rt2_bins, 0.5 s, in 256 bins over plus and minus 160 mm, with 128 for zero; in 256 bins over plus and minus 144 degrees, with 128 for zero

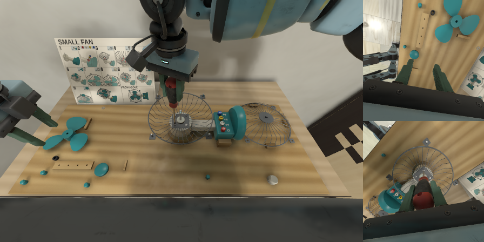R 474 25 262, -1 1 -100, 44 90 1, 33. L 370 353 227, -1 0 -100, 100 -1 -1, 46. Base. Head 0 55. Camera 201 0 516, 58 0 -82, 0 -100 0

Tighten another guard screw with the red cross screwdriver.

0 128 127 128 128 128 184 255 128 128 128 128 128 128 149 128 128 128 128 128
